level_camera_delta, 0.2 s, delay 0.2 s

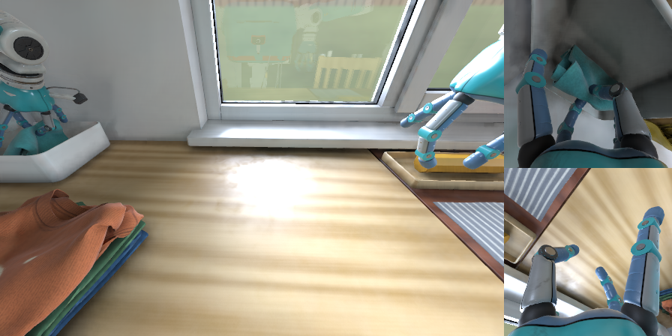R 257 124 195, -1 100 0, -100 -1 3, 39, tips 0 -26 123, 90 0 114, 0 26 123, -96 0 108. L -547 182 426, -48 88 5, 87 48 -10, 7, tips 0 11 121, 76 0 122, 0 -10 120, -76 0 122. Base. Head 0 35. Camera 271, 0 58 82, 100 0 0

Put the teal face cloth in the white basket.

R500500500500500500501t500501500i505500496m500499500r500500500 L506500500499501496504t500506501i516500490m500494501r486500492 B500500500 E500501
